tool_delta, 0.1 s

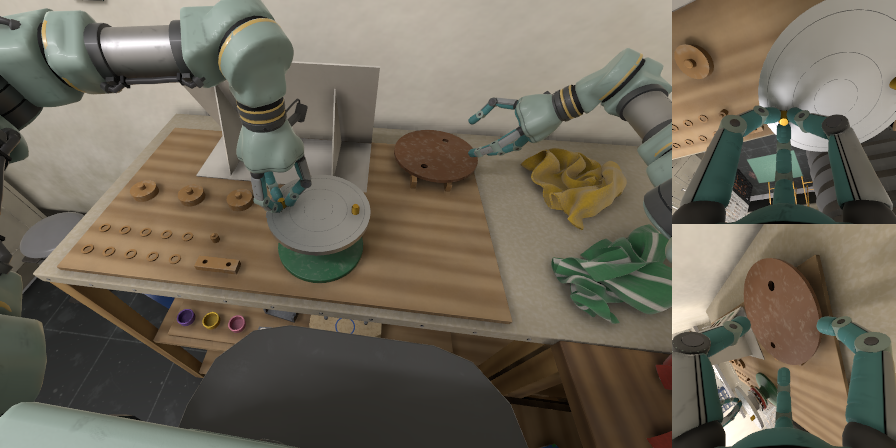R 331 397 575, -59 73 35, 26 58 -77, 84, tips 0 -50 146, 43 25 146, -43 25 146. L -94 362 354, 0 100 0, 100 0 8, 10, tips 0 13 147, 11 -7 146, -11 -6 147. Base. Head 8 50. Camera 1358, 0 77 64, 100 0 0

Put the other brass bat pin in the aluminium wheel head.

R500500500500500500501t500500500i500500500m500500500 L500499498500500500499t500501500i501500500m499500500 B500500500
